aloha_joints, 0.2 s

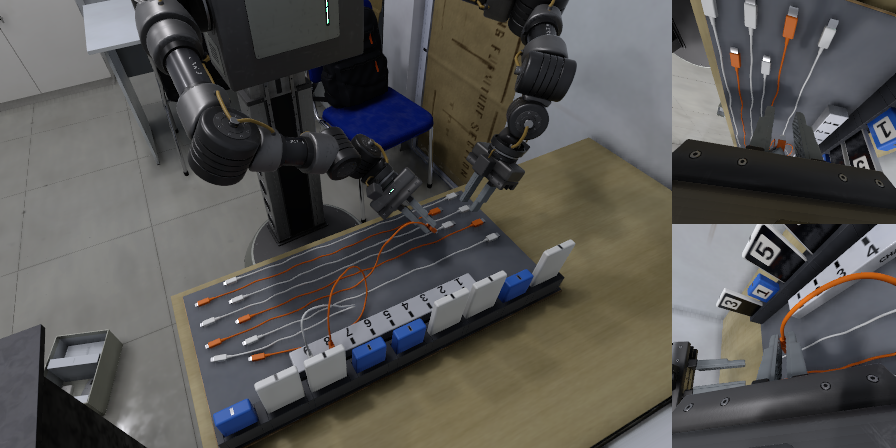R joints 76 6 -117 99 -10 -66 -17, 574 72 874, 79 36 -50, -4 -78 -62, 8. L joints 81 36 -91 84 -65 11 45, 569 193 879, -3 -41 -91, 100 -6 0, 25. Torso joints 745. Base. Camera 1014 -352 1529, -61 29 -74, 47 88 -5
[1.406, 0.621, -1.595, 1.465, -1.137, 0.185, 0.792, 0.23, 1.335, 0.107, -2.035, 1.731, -0.178, -1.154, -0.298, 0.07, 0.745, 0.000, 0.000, 0.000]

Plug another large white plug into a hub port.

[1.436, 0.587, -1.642, 1.409, -1.182, 0.146, 0.769, 0.23, 1.317, 0.219, -1.895, 1.790, -0.483, -1.158, -0.294, 0.00, 0.745, 0.000, 0.000, 0.000]
